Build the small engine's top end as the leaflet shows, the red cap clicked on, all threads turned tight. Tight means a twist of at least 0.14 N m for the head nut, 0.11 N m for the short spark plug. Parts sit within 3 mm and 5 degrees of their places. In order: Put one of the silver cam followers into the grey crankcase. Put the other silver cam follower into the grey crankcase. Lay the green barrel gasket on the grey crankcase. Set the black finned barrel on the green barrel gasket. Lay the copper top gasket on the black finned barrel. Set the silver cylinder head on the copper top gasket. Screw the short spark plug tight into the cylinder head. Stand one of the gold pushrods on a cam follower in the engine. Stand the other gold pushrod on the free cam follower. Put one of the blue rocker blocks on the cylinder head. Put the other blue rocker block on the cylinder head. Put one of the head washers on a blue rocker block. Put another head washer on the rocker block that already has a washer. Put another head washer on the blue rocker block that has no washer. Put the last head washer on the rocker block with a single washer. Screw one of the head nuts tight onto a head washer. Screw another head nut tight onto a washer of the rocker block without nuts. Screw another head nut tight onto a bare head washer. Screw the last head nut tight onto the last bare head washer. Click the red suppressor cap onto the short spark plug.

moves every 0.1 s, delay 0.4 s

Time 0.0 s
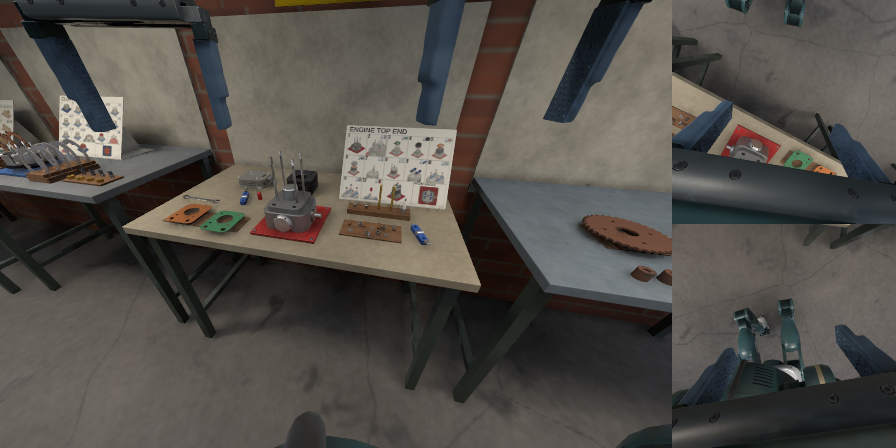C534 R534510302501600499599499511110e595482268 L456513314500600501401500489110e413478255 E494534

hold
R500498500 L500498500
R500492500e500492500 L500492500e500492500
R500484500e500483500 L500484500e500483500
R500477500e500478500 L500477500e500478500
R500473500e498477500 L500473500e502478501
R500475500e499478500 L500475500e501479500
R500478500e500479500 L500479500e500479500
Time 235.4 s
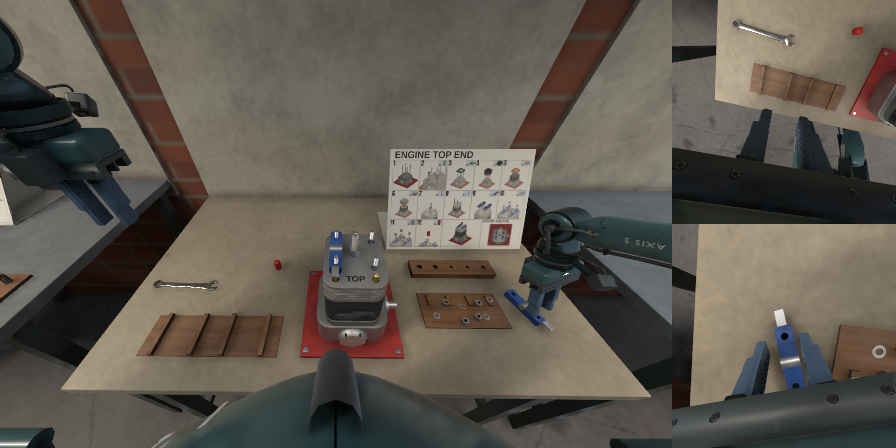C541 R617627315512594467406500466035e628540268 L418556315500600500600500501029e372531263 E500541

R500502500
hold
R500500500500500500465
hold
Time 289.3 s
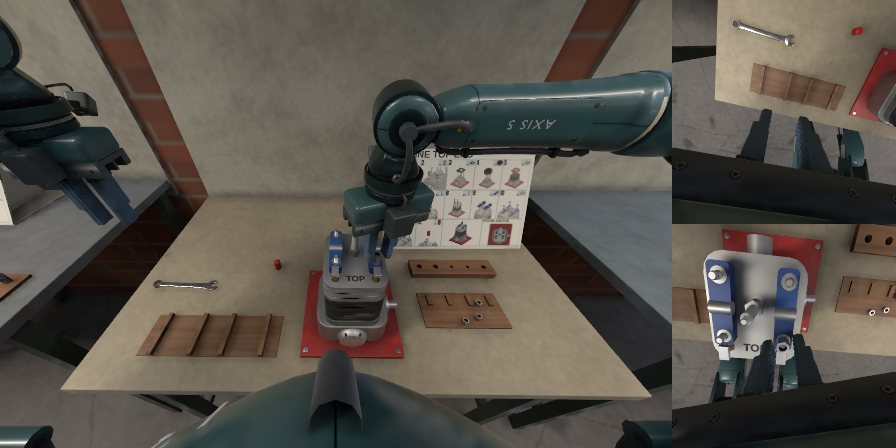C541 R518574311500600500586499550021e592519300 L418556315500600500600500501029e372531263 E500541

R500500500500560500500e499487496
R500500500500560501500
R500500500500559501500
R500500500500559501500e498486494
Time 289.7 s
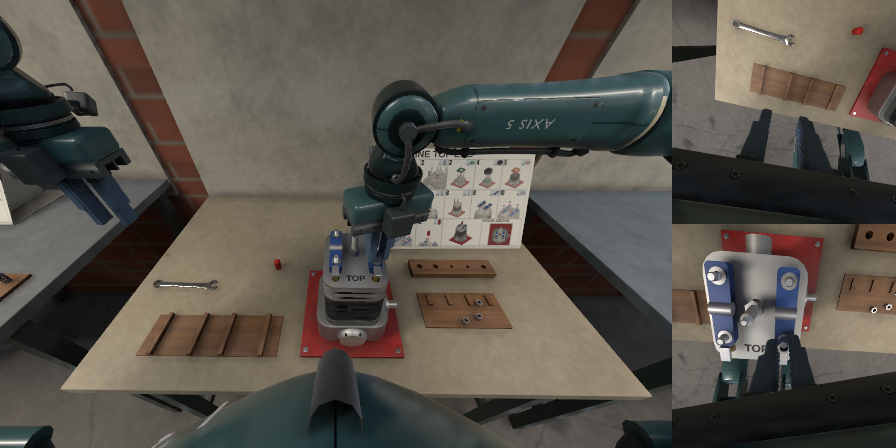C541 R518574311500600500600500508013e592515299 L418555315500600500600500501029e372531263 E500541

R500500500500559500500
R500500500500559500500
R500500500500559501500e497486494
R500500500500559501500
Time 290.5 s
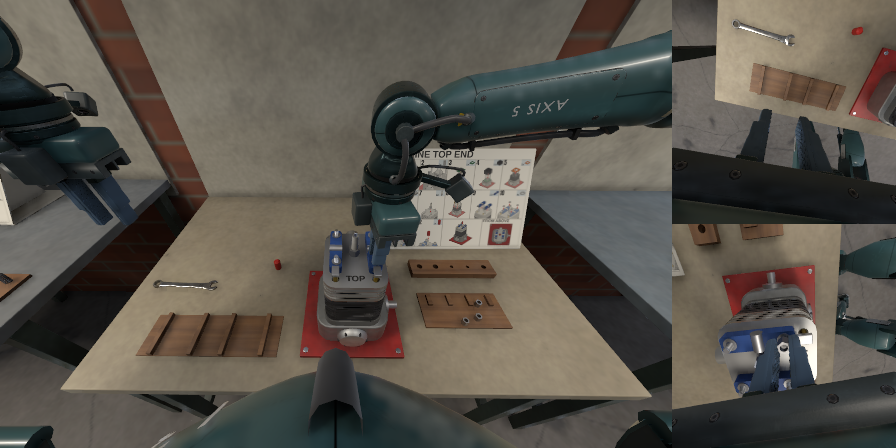C541 R518574311500600500479500402013e589504295 L418556315500600500600500501029e372531263 E500541

R500499500501559501500e492482490
R500499500501559501500
R500499500500559500500
R500499500499559500500e487481488
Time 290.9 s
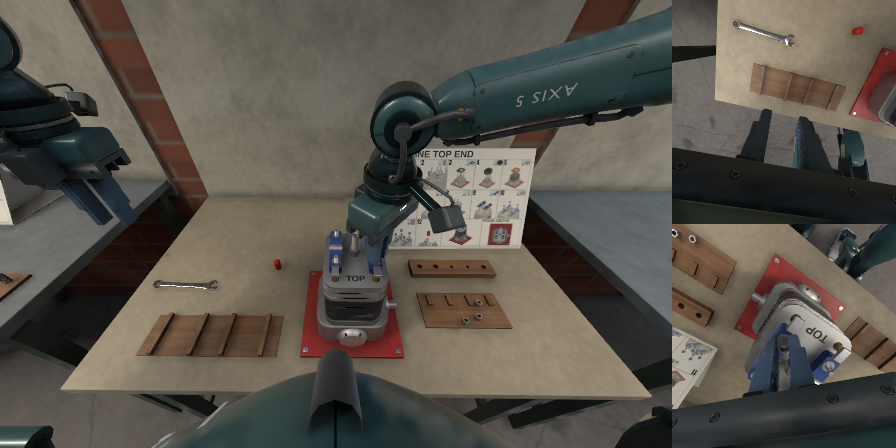C541 R518574311500600499412500453013e587497292 L418556315500600500600500501029e372531263 E500541

R500499500500559501500
R500499500500559500500
R499499500500559500500
R499499500500555500500
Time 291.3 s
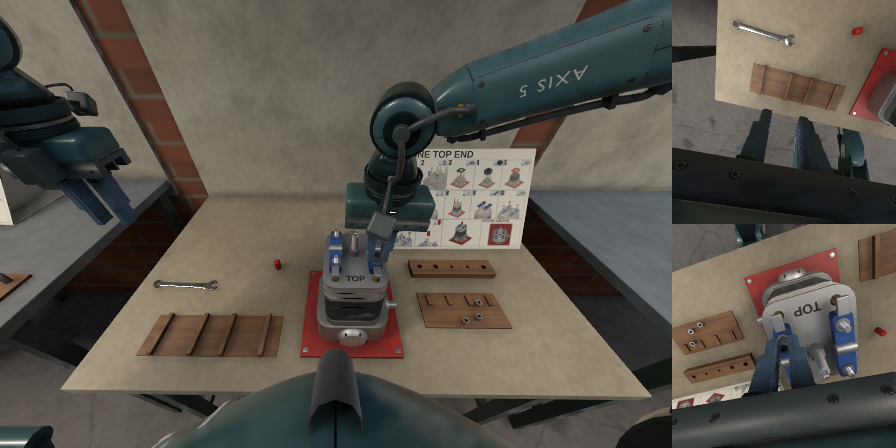C541 R518574310500600500407500538013e582490287 L418556315500600500600500501029e372531263 E500541

R499499500501535500500
hold
hold
R499499500500499501500
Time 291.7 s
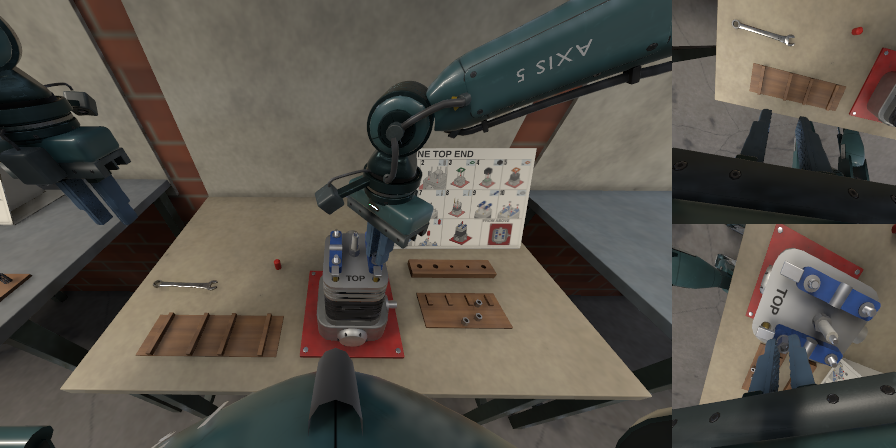C541 R518574311501600500459501591013e576482282 L418555315500600500600500501029e372531263 E500541

hold
hold
R499499500500476500510
R500499500500452500509
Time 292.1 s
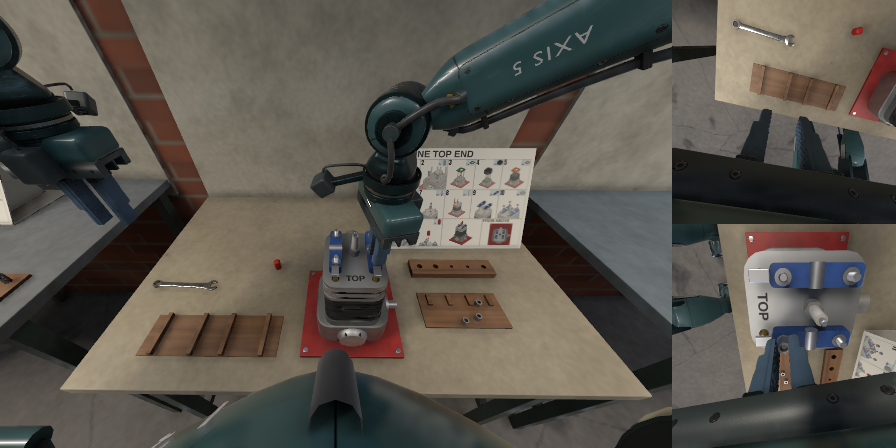C541 R518574311501600500479500598013e575481280 L418555315500600500600500501029e372531263 E500541

R501500500500441500500e517517514
R501501500500440499500
R500501500500441499500
R500501500500441499500
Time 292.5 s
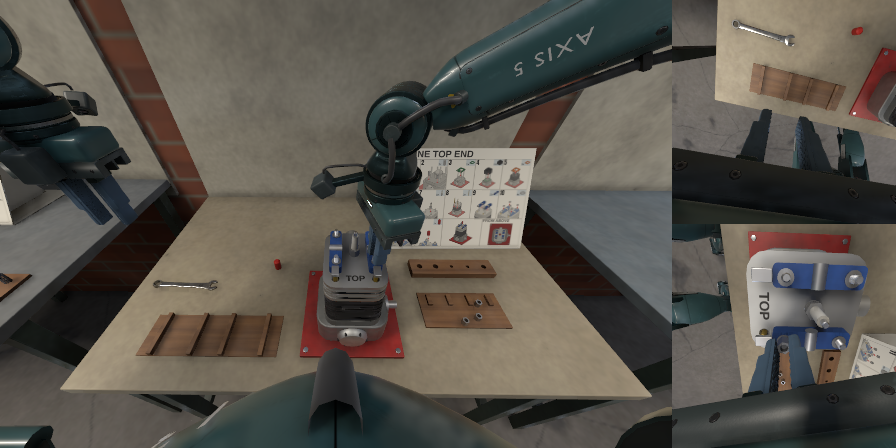C541 R518574311501600500457500590021e578484283 L418555315500600500600500501029e372531263 E500541

R500500500500441500500
R500500500500441500500e510517509
R501500500500441499500
R500500500500441499500
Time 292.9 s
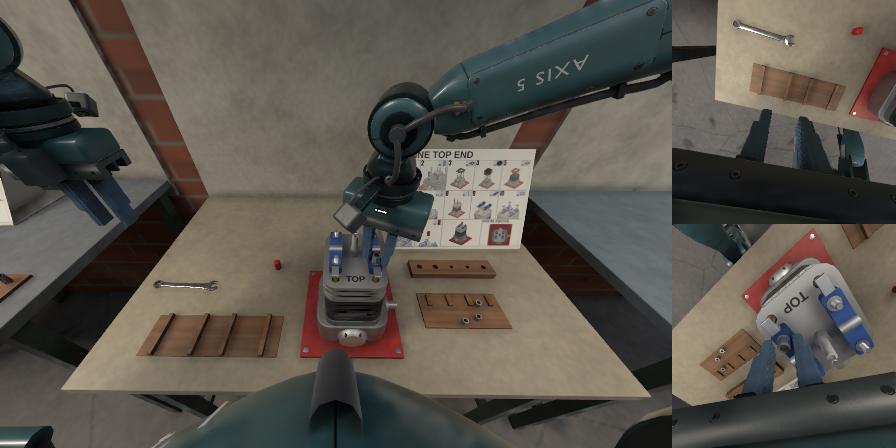C541 R518575311501600500403501524022e584492289 L418556315500600500600500501029e372531263 E500541

R500500500500441500500
R500500500500441500500e505514506
R500500500500441499500
R500500500500441499500
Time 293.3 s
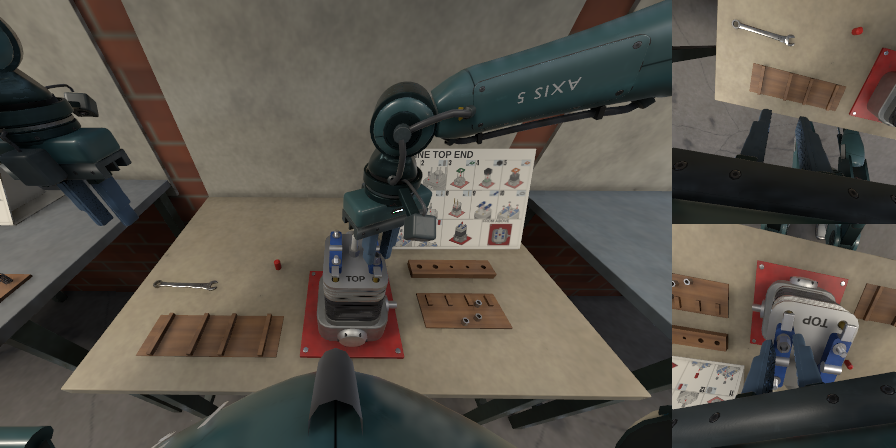C541 R518574311501600500419501441022e588500293 L418556315500600500600500501029e372531263 E500541

R500501500500441500500e504514506
R501501500500441500500
R500500500500441499500
R500500500500441499500e501512505
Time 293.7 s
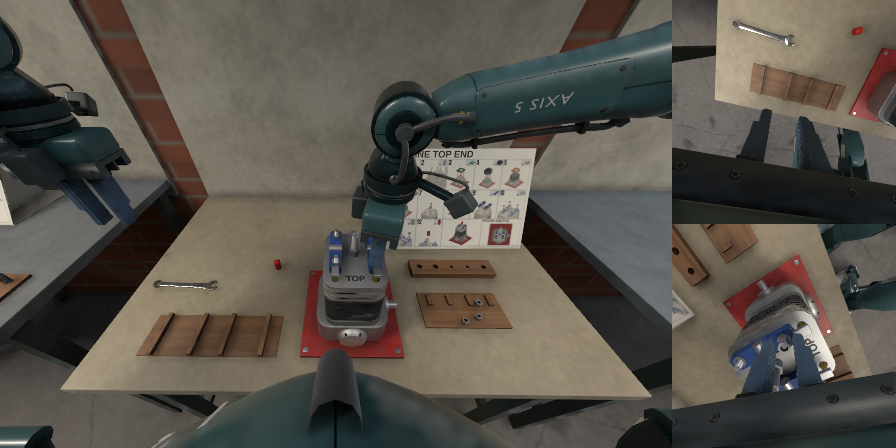C541 R518574311501600500493500400022e590506296 L418556315500600500600500501029e372531263 E500541

R500500500500441499500
R500500500500441500500
R500500500500441500500e502510503
R500500500500441499500
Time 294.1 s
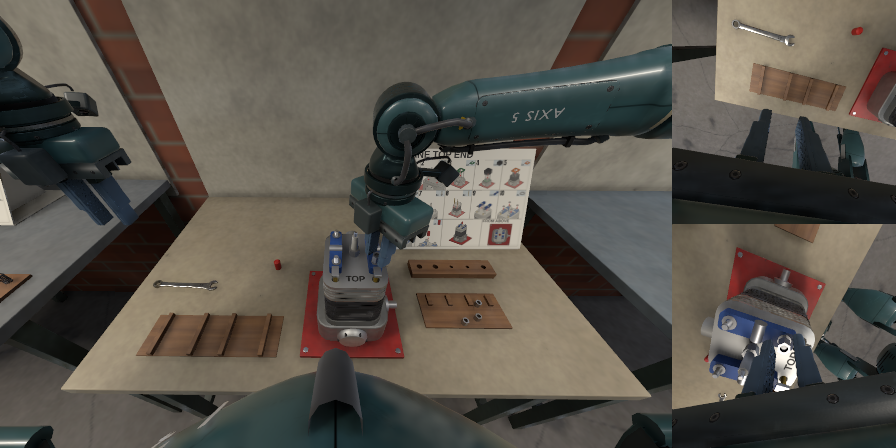C541 R518574311500600500572500430022e591512298 L418556315500600500600500501029e372531263 E500541

R500500499500441499500
R500501500500448499479
R500501500500489500500e500501500
R500500500500533500500
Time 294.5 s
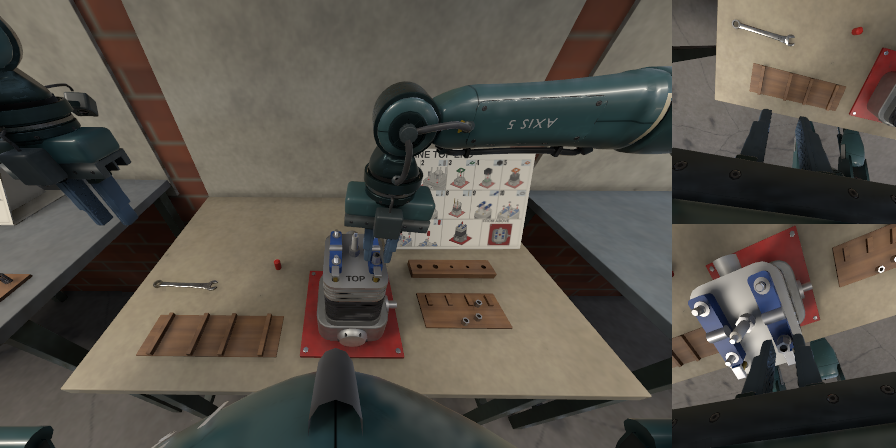C541 R518574311500600500600500510022e592516299 L418556315500600500600500501029e372531263 E500541

R500500500500555500500
R500500500500559500500e499487496
R500500500500559501500
R500500500500559501500
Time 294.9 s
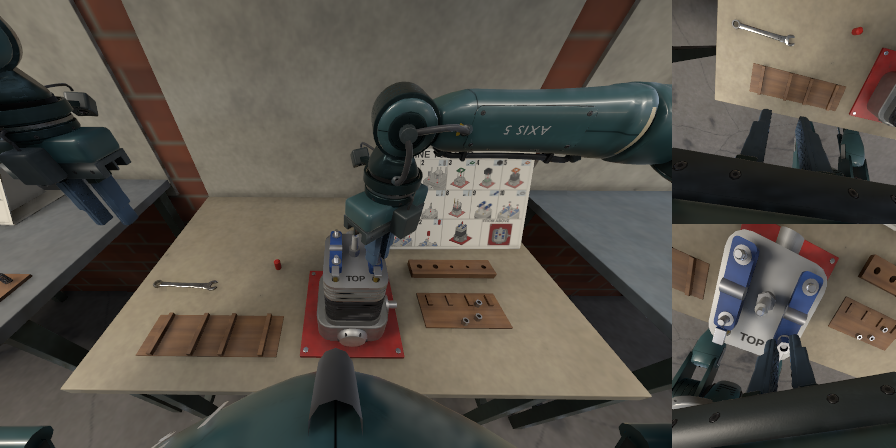C541 R518574311500600500588500548013e592517300 L418556315500600500600500501029e372531263 E500541

R501500500500560501500e499487495
R500500500500560501500
R500500500500559500500
R500500500500559500500e497486494
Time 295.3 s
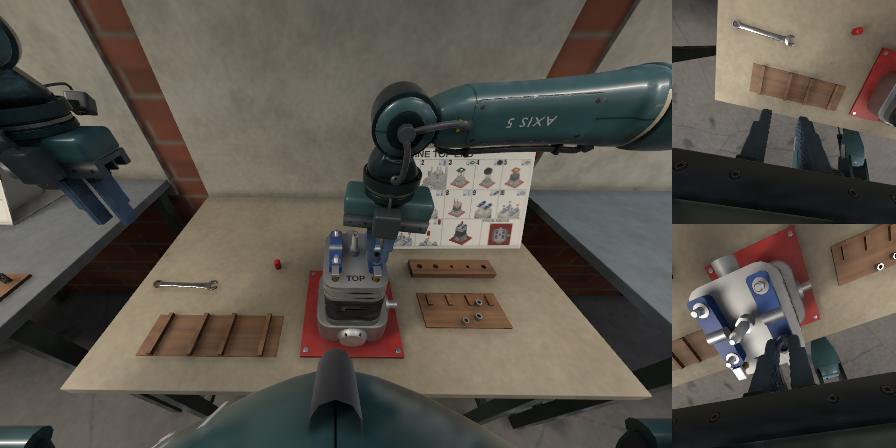C541 R518574311501600500594500465013e591513298 L418555315500600500600500501029e372531263 E500541

R500500500500559500500
R500500500500559500500
R500500500501559501500e496484493
R500499500501559501500
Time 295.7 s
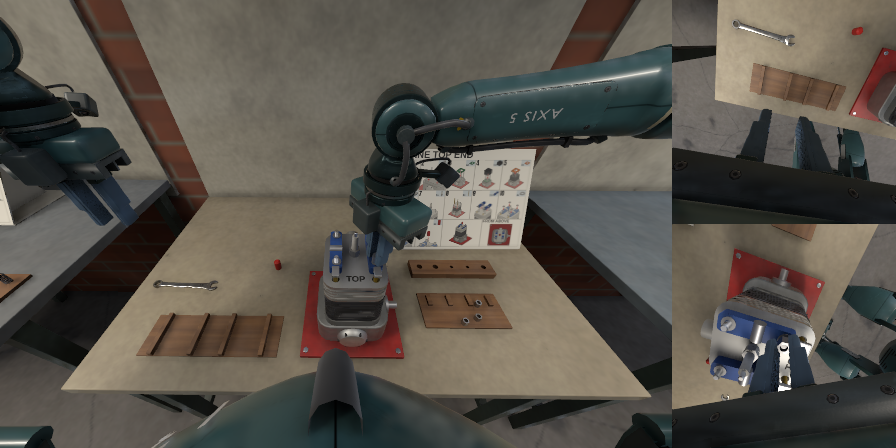C541 R518575311500600500533500406013e590507296 L418556315500600500600500501029e372531263 E500541

R500499500500559500500
R500499500500559500500e492483491
R500499500500559500500
R500499500500559501500
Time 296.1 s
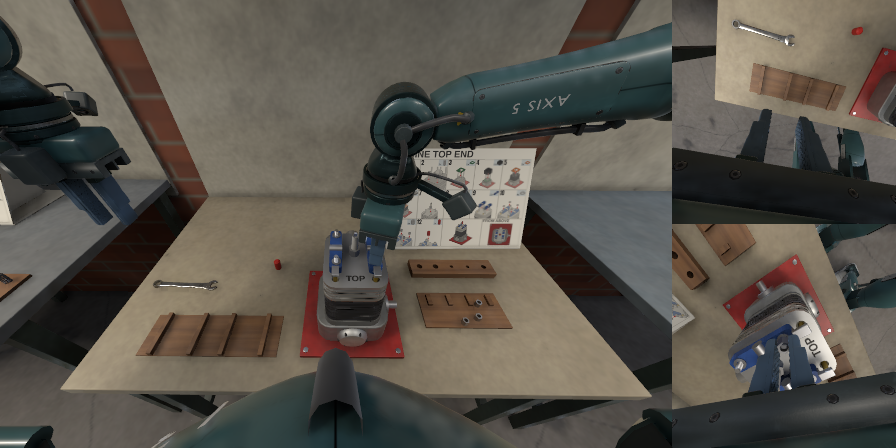C541 R518575311500600500449500414013e589501294 L418556315500600500600500501029e372531263 E500541

R500499500500559501500e490481489
R500499500500559500500
R500499500500559500500
R500499500500559500500
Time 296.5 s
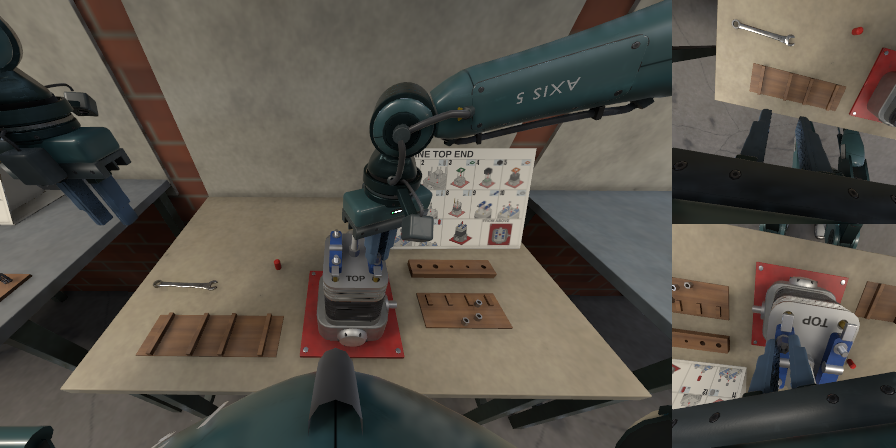C541 R518575311500600500401500484013e586494290 L418556315500600500600500501029e372531263 E500541

R499499500500559500500
R499499500500555500500e482481485
R499499500500535500500
R499499500500513500500
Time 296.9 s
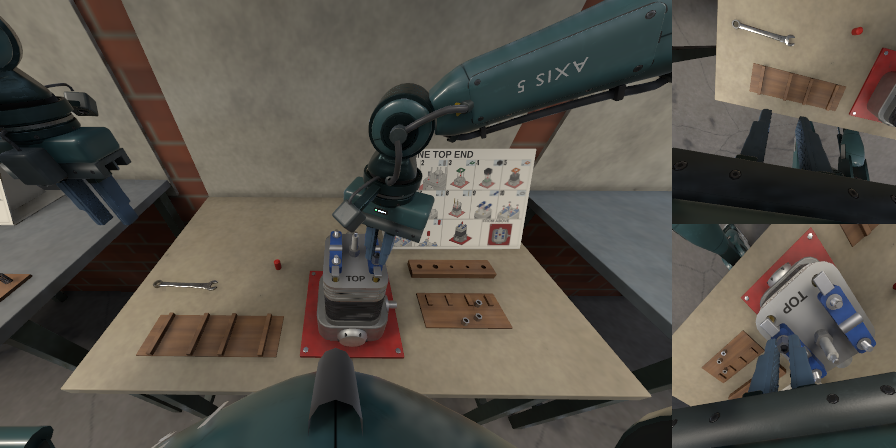C541 R518575311500600500424500565013e580487285 L418556315500600500600500501029e372531263 E500541

hold
hold
R499499500500475500510
R499499500500451500509
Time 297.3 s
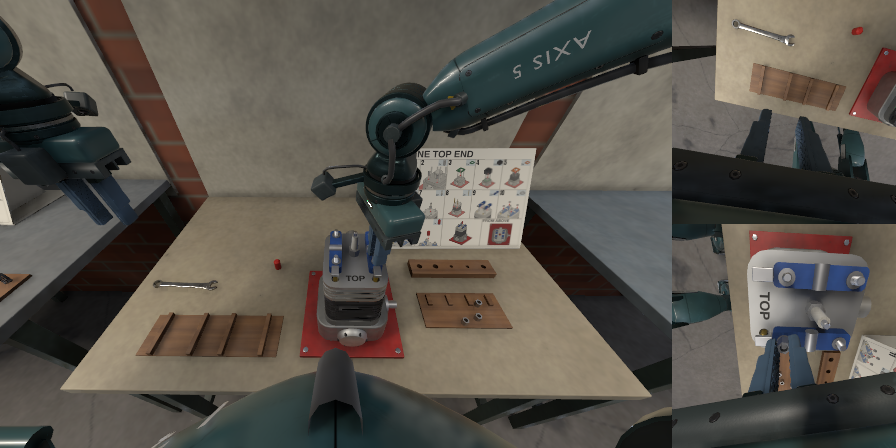C541 R518575311501600500478501598013e575481281 L418556315500600500600500501029e372531263 E500541

R501500500500441500500
R501501500500441500500
R500501500500441499500
R500500500500441499500e511517511
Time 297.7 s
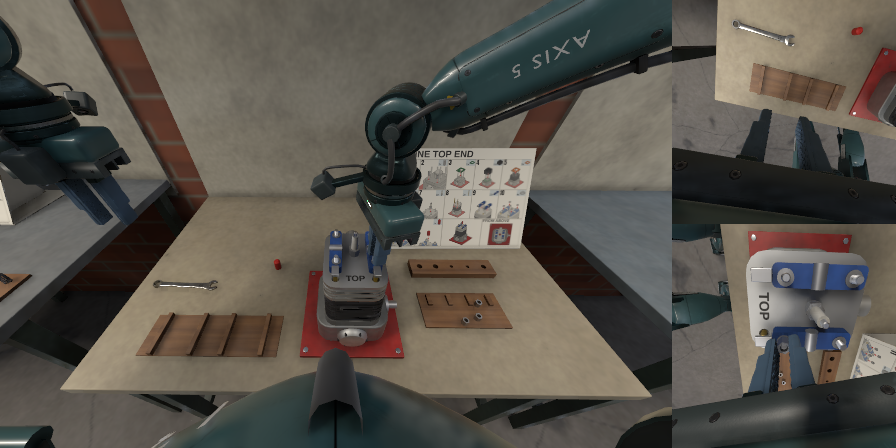C541 R518574311501600500456500590021e578484284 L418555315500600500600500501029e372531263 E500541

R500500500500441500500
R500500500500441500500
R501500500500441500500e508516508
R500500500500441499500
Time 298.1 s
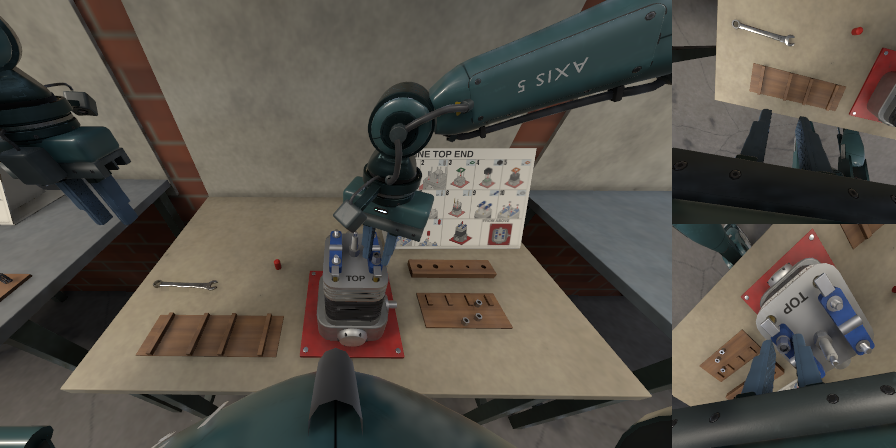C541 R518574311501600500403501524022e584493289 L418555315500600500600500501029e372531263 E500541

R500500500500441499500
R500501500500441500500
R500501500500441500500e505514506
R500500500500441500500
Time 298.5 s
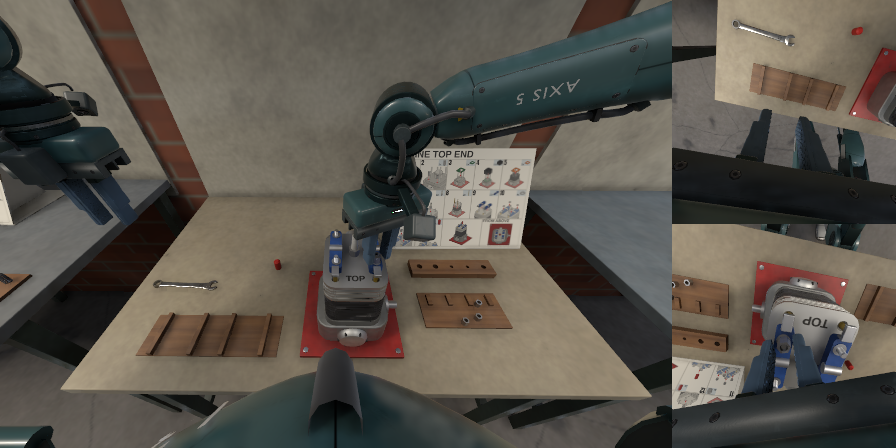C541 R518574311501600500426500433022e588500293 L418556315500600500600500501029e372531263 E500541

R500499500500441499500
R500500500500441499500e503512505
R500501500500440500500
R500501500500441500500
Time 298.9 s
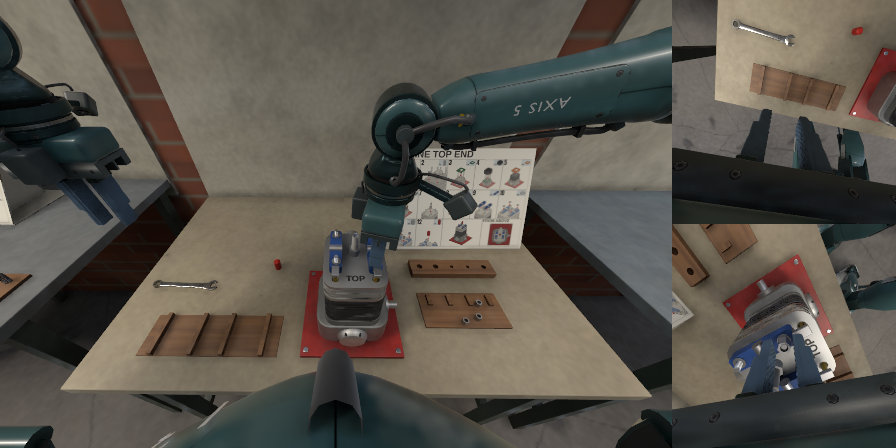C541 R518575310500600500493500400022e590506296 L418556315500600500600500501029e372531263 E500541

R500500500500441499500e501512505
R500500500500441499500
R500500500500441499500e501508503
R501500500500441500500
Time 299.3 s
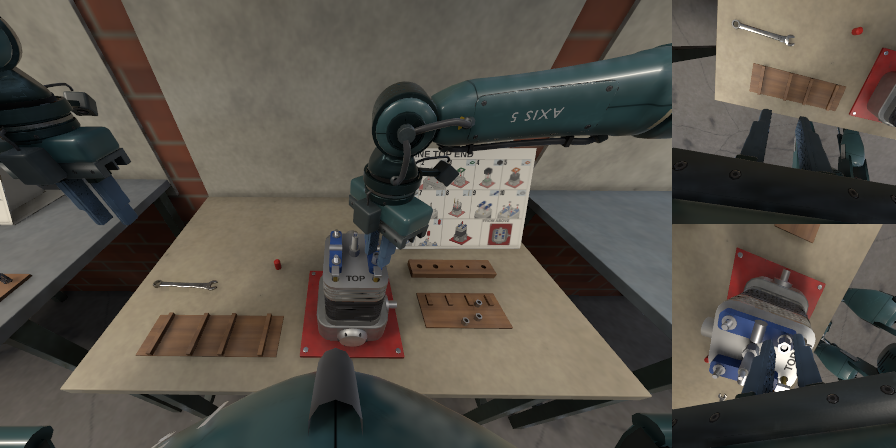C541 R518574311500600500572500430022e592512298 L418556315500600500600500501029e372531263 E500541

R500500500500441500500
R500501500500448499479
R500500500500489499500e499500501
R499500500500533500500
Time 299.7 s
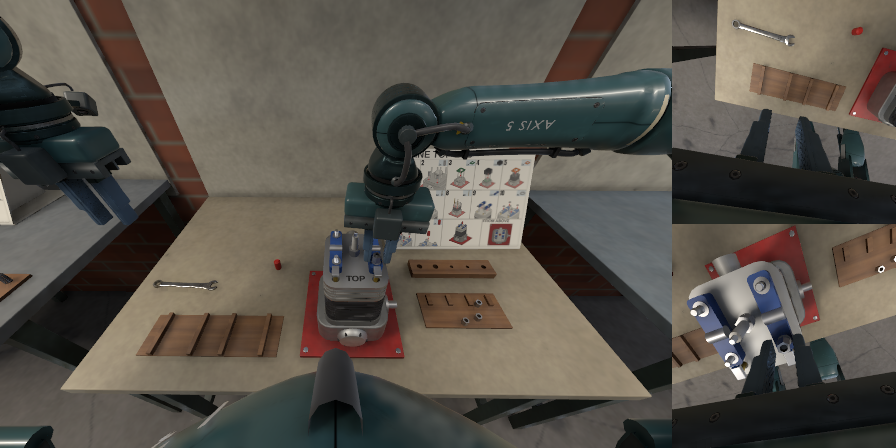C541 R518574311500600500600500510022e592517300 L418556315500600500600500501029e372531263 E500541

R500500500500555500500e499487496
R500500500500559501500
R500500500500560501500
R501500501500560500500e499488496
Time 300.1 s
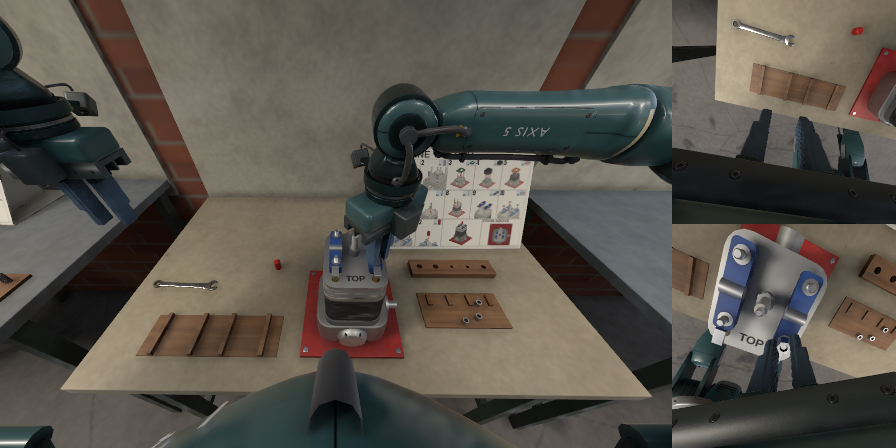C541 R518575310500600500588500548013e592518300 L418556315500600500600500501029e372531263 E500541

R501500501500559500500
R501500501500559500500e498486495
R501500500500559501500
R500500500500560501500
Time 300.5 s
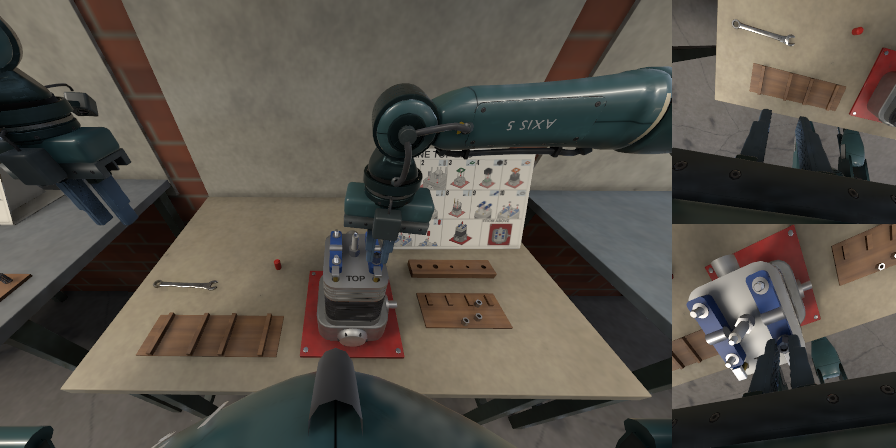C541 R518575310500600500593500464013e591513299 L418556315500600500600500501029e372531263 E500541

R501500500500560500500e496485494
R501500500500559500500
R501500500500559500500
R500500500500559500500e494484493
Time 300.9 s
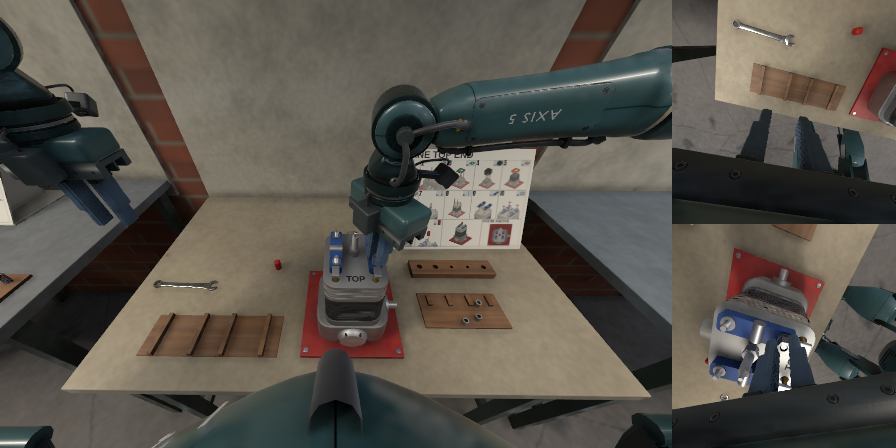C541 R518575311500600500522500403013e591508297 L418556315500600500600500501029e372531263 E500541

R500500500500559500500
R500500500500559500500
R500499500500559500500e492483491
R500499500500559501500
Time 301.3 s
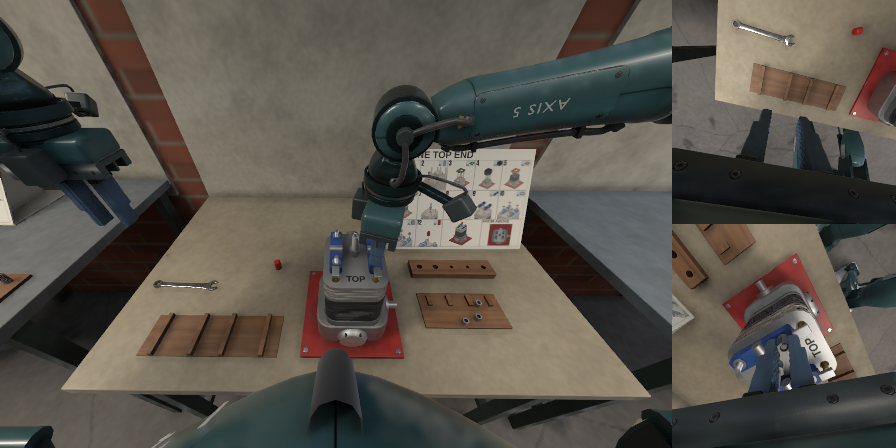C541 R518575311500600500449500414013e589502294 L418556315500600500600500501029e372531263 E500541

R500499500500559501500
R500499500500559500500e488481489
R500499500500559500500
R500499500500559500500
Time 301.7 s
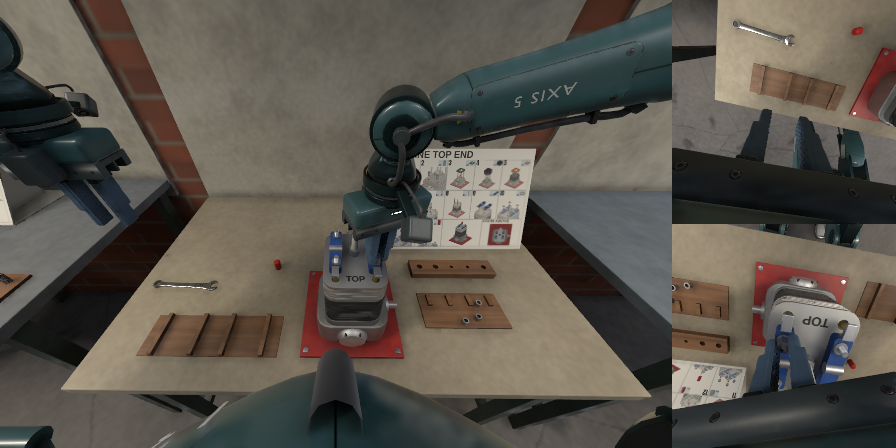C541 R518575311500600500401500484013e586495290 L418556315500600500600500501029e372531263 E500541

R499499500500559500500
R499499500500555501500e483481486
R499499500501535501500
R499499500501513500500
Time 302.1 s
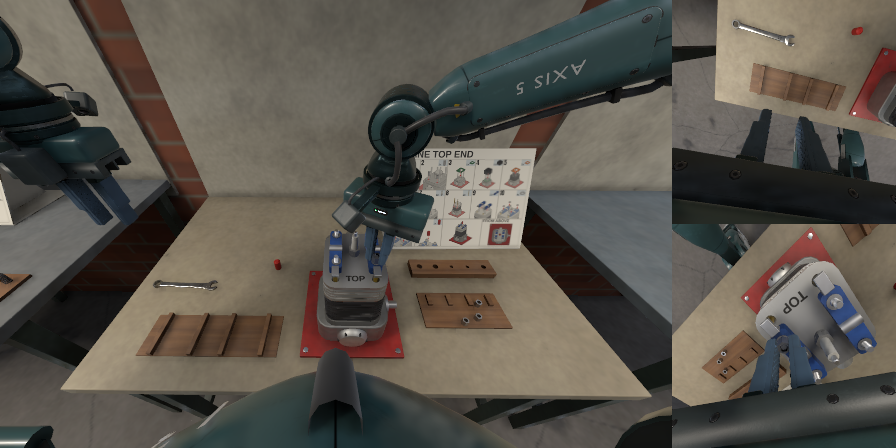C541 R518575311500600500424501565013e581487286 L418556315500600500600500501029e372531263 E500541

hold
hold
R499499500500476500510
R499499500500453500509
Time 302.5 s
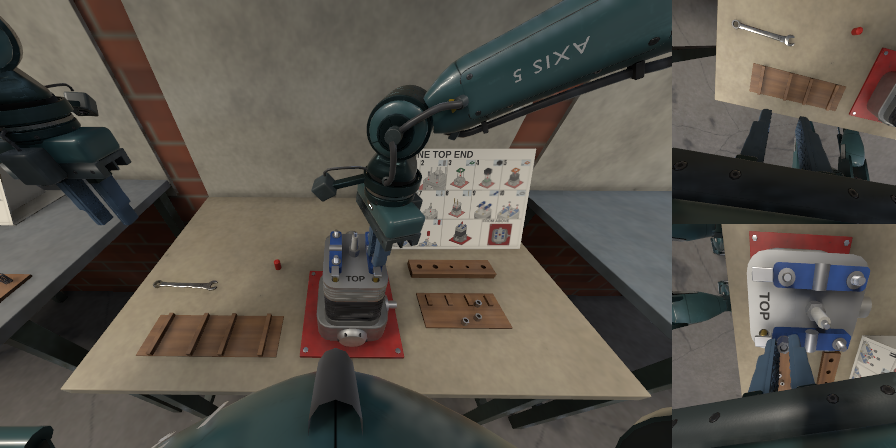C541 R518575311500600500478500598013e576482282 L418556315500600500600500501029e372531263 E500541

R500500500500443499500
R501501500500443499500
R500500500500443499500
R500500500500443500500
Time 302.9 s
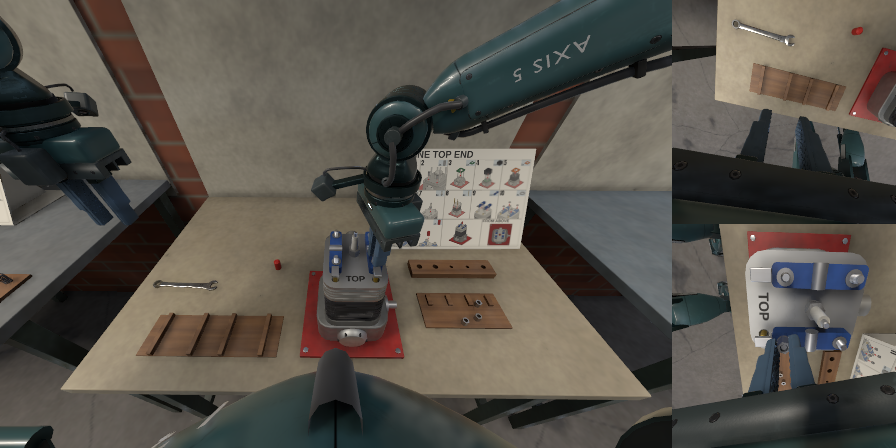C541 R518575311500600500449500586021e579485284 L418556315500600500600500501029e372531263 E500541

R500500500500443500500
R501501500500443499500e508515508
R501500500500444499500
R500500500500444500500
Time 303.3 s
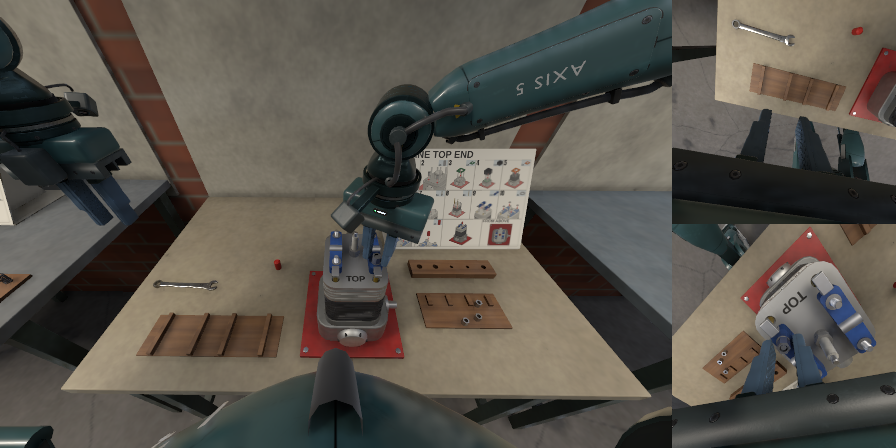C541 R518575311501600500404501529022e585493289 L418556315500600500600500501029e372531263 E500541

R500500501500443500500
R500501500500443499500e504513507
R500500500500443499500
R500500500500443500500
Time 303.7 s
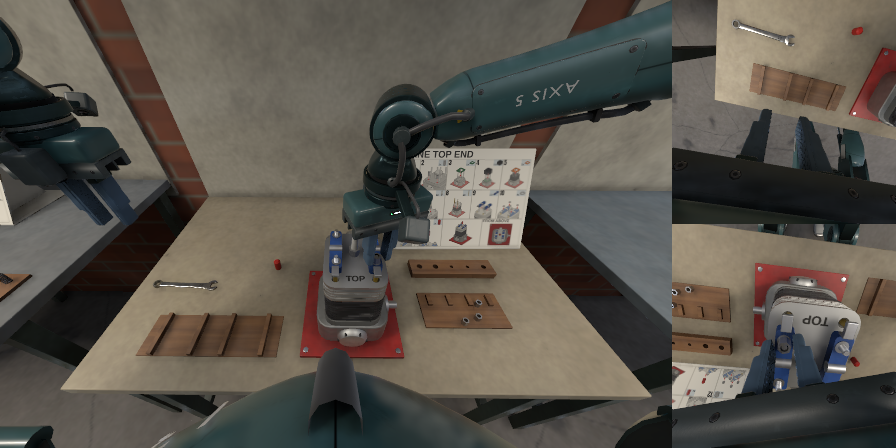C541 R518575310501600500414501448022e588500293 L418556315500600500600500501029e372531263 E500541

R500500500500444500500e504513505
R500500500500444499500
R500500500500443499500
R500501500500443500500e502512504
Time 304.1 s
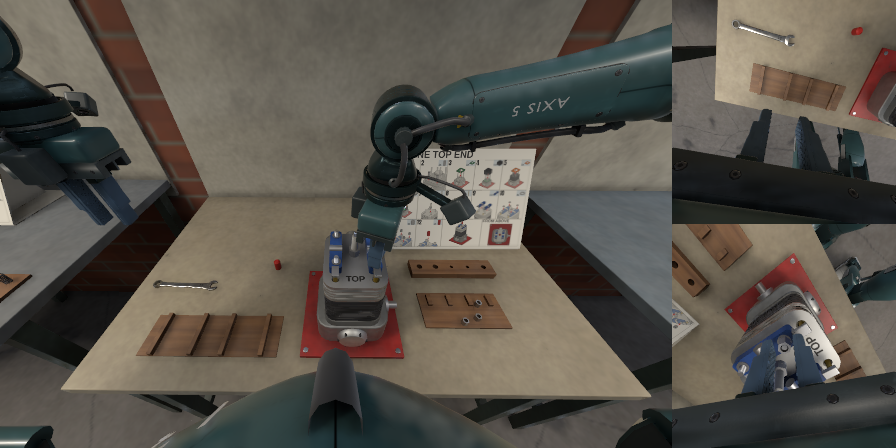C541 R518575311501600500482500402022e590507296 L418556315500600500600500501029e372531263 E500541

R500501500500443500500
R500500500500451499479
R500500500500491500500
R500500500500534500500e498491497
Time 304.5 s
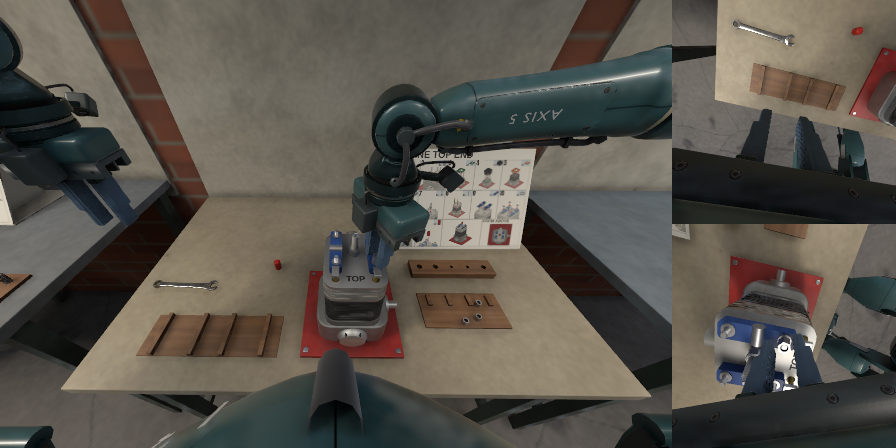C541 R518575311500600500569500427022e591512298 L418556315500600500600500501029e372531263 E500541

R500500500500556500500
R500500500500561500500
R500500500500561501500e497485494
R500500500500561501500
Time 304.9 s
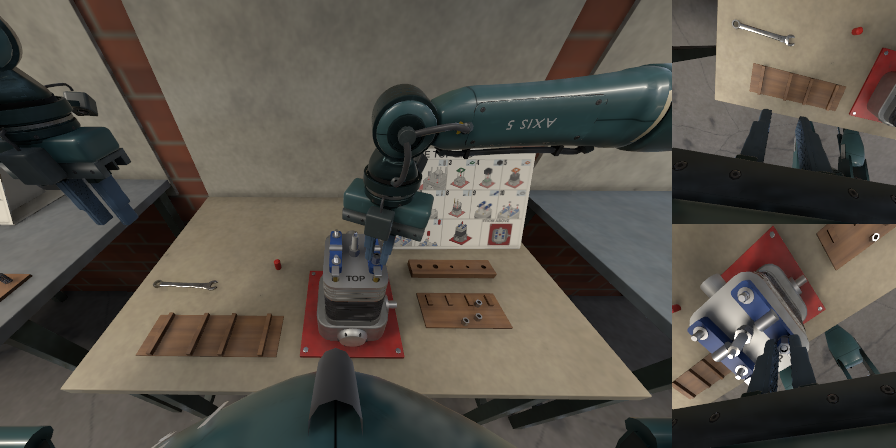C541 R518575311500600500585500448013e591513298 L418556315500600500600500501029e372531263 E500541

R500500500500560501500
R500500500500560501500e495486494
R499500500500561500500
R499500501500561500500
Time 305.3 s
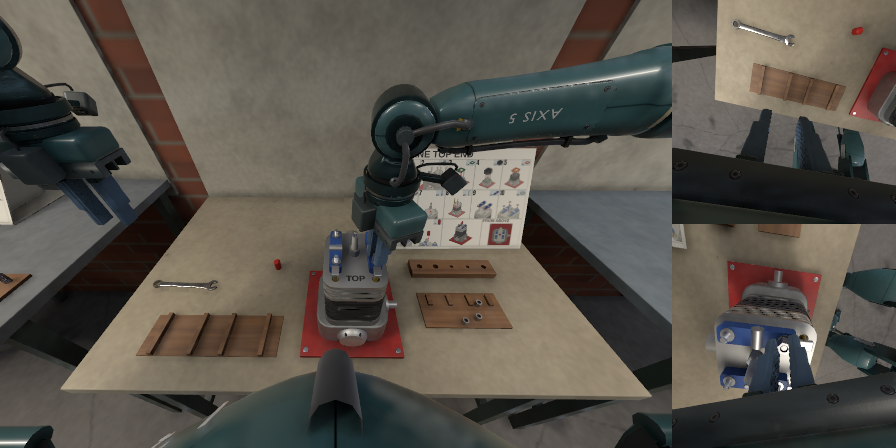C541 R518575311500600500502500400013e590507296 L418556315500600500600500501029e372531263 E500541

R500500501500560501500e493483491
R500500501501560501500
R500500501501560500500
R500499501500560500500
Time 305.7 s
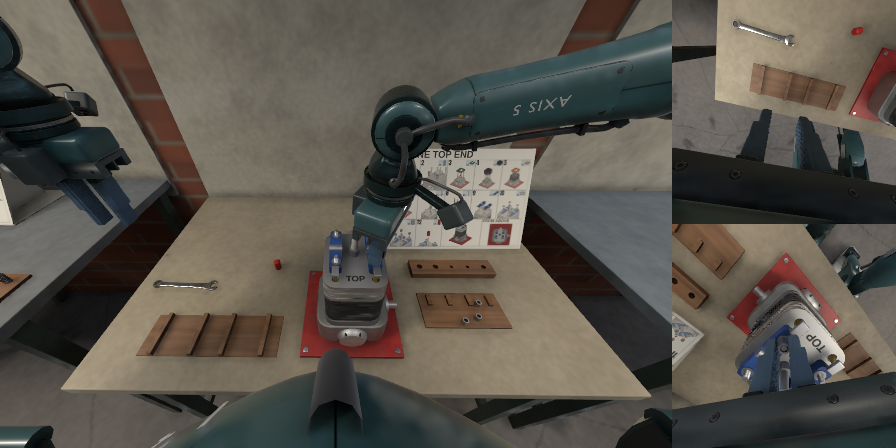C541 R518575310501600500431500427013e588501294 L418556315500600500600500501029e372531263 E500541

R500499501500561500500e488481489
R500499501500560500500
R500499501500553500500
R500499501500544500500
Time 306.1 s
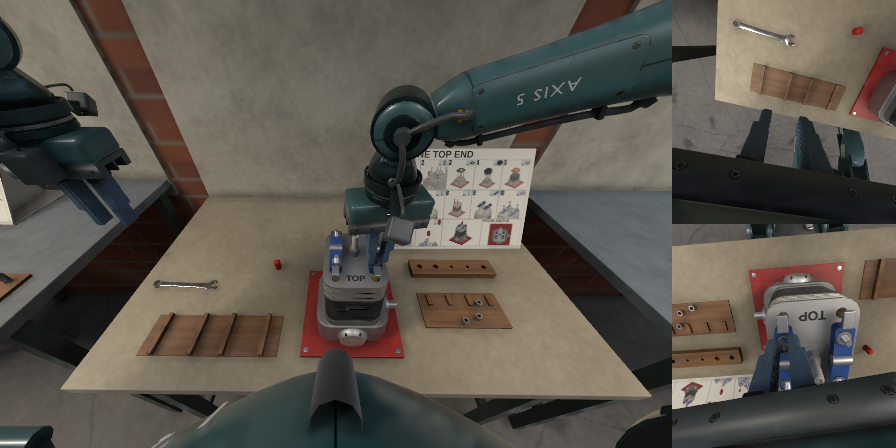C541 R518575310500600500400500507013e585494290 L418556315500600500600500501029e372531263 E500541

R500499500501531500500
R499499500501520500500
R499499500500515501500
R499499500500514501500
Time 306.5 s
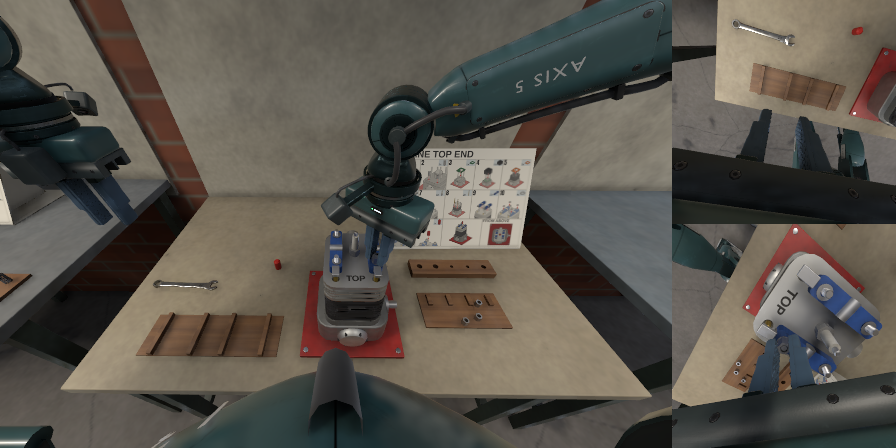C541 R518575311501600499442501581014e580487285 L418555315500600500600500501029e372531263 E500541

R500499500500513500500
R500499500500512500500
R500499500500508500500
hold
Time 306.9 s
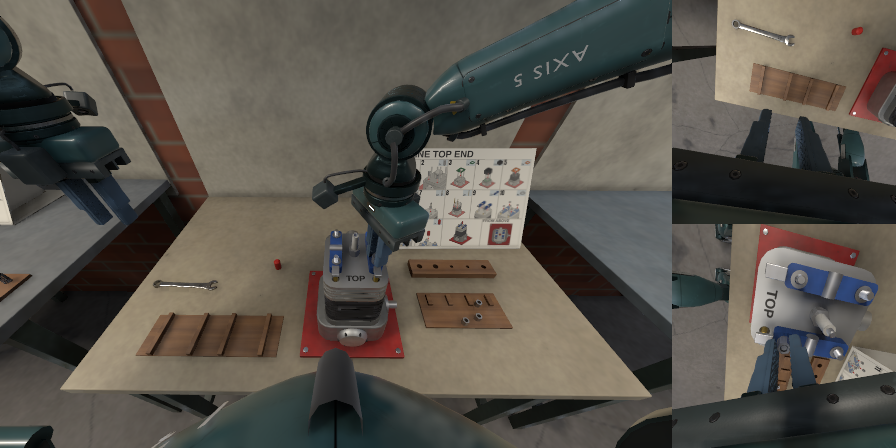C541 R518575311500600500462500593014e578485284 L418555315500600500600500501029e372531263 E500541

hold
hold
hold
hold
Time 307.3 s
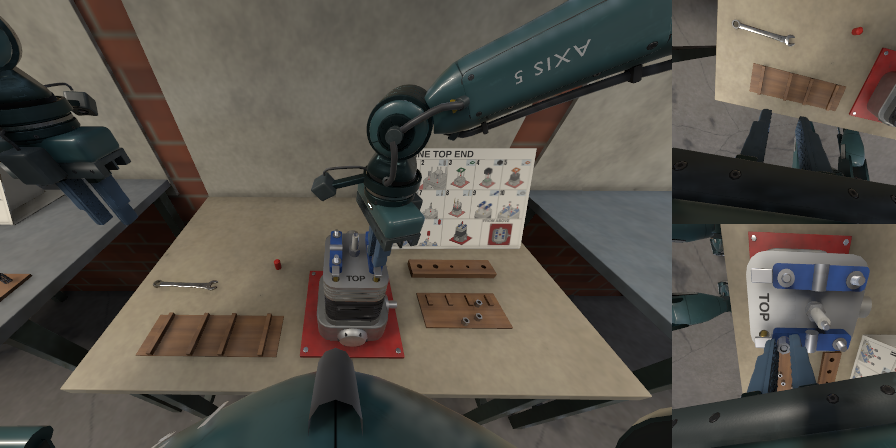C541 R518575310501600500476500597014e577483283 L418556315500600500600500501029e372531263 E500541

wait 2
R500499500500516500500
R500499500500529500500
R500499500500522500500
hold
R500499500
hold
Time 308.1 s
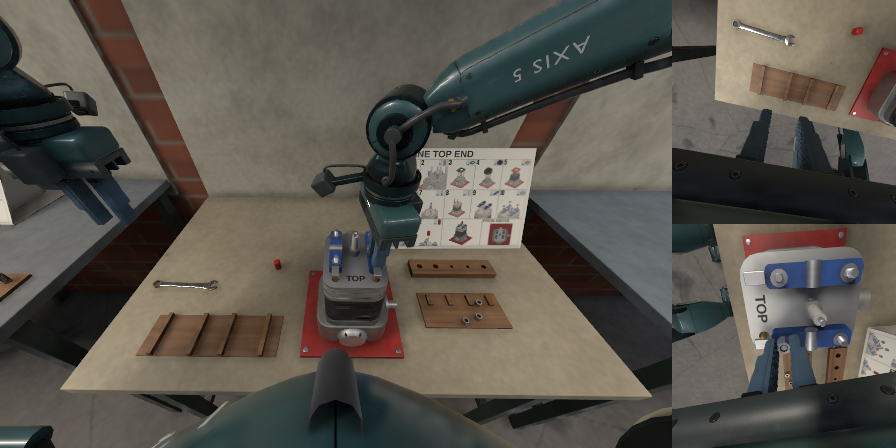C541 R518575311501600500497500600014e575482281 L418555315500600500600500501029e372531263 E500541

R500499500501497500510
R500499500501480500508
R500499500500462500500
R501501500499454499500
R500500500500453499500e511513510
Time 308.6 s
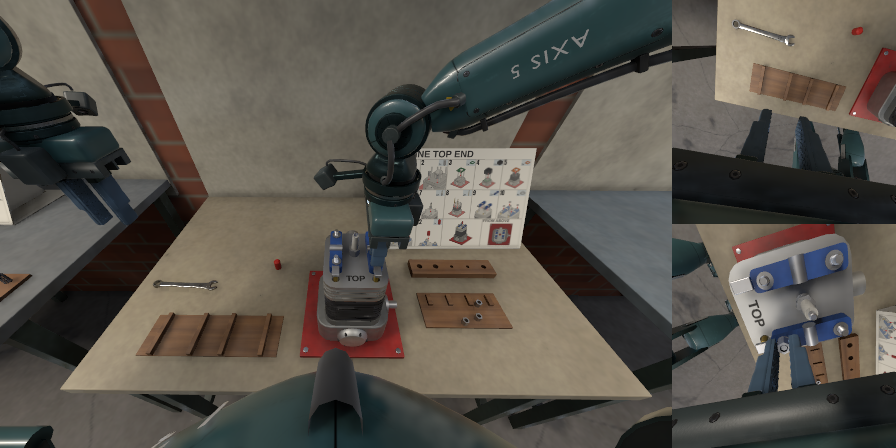C541 R518575311501600500504500600013e575481281 L418556315500600500600500501029e372531263 E500541

R500500500500453500500
R500500500500458500479
R500501500500481500500
R500500500500505500500
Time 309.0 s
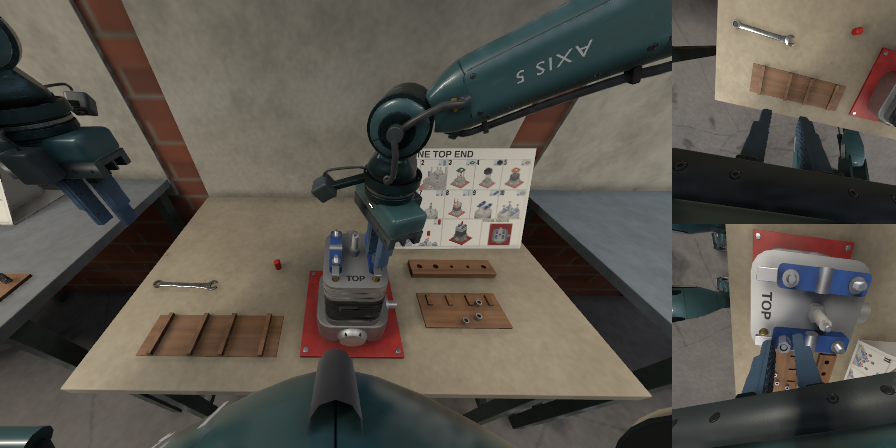C541 R518575311501600500452500588021e580486285 L418556315500600500600500501029e372531263 E500541

R500500500500518500500
R500500500500519500500
R500500500500512500500
R500500500500506500500
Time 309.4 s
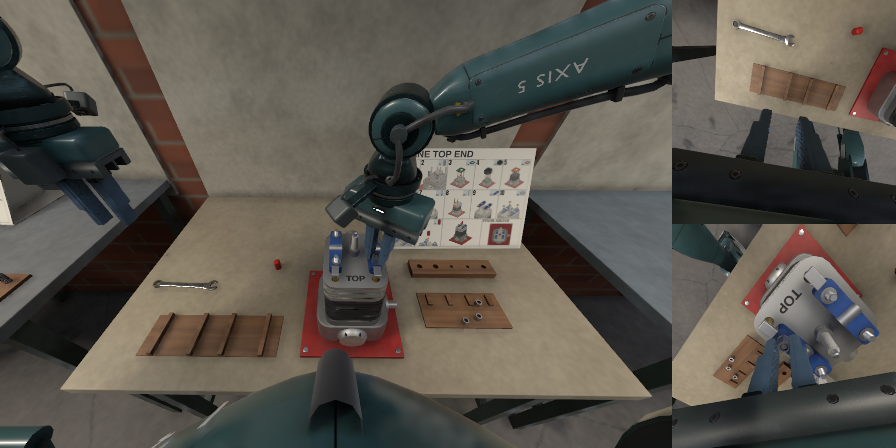C541 R518575311500600500422500563013e582489287 L418556315500600500600500501029e372531263 E500541

hold
hold
hold
hold
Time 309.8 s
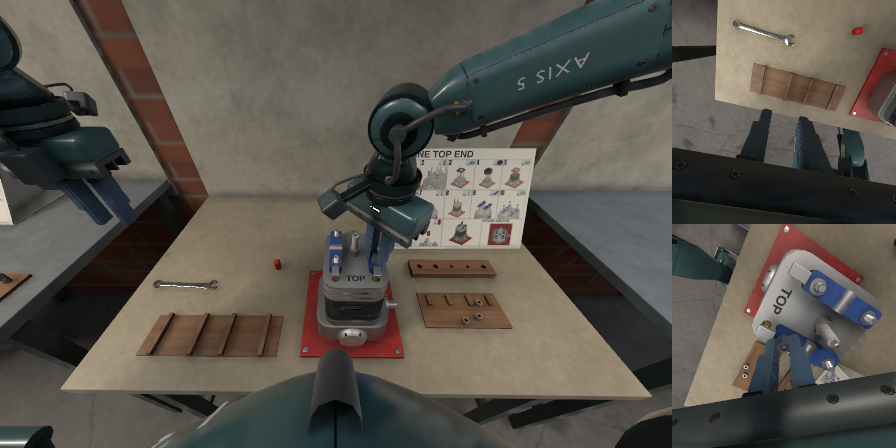C541 R518575311501600500434500575013e581488286 L418556315500600500600500501029e372531263 E500541

R500501500
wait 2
R500501500500508500500
R500501500500514500500
R500501500500511500500
R500501500500505500500
hold
